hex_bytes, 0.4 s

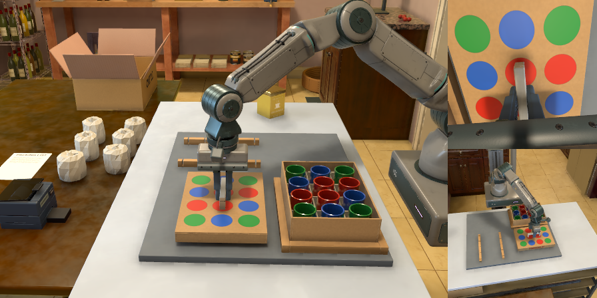R -4 563 933, 1 100 0, -100 1 3, 12. Base. Camera 632, 0 43 90, 100 0 0

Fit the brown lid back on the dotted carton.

7F9742438800800800E8E800800800
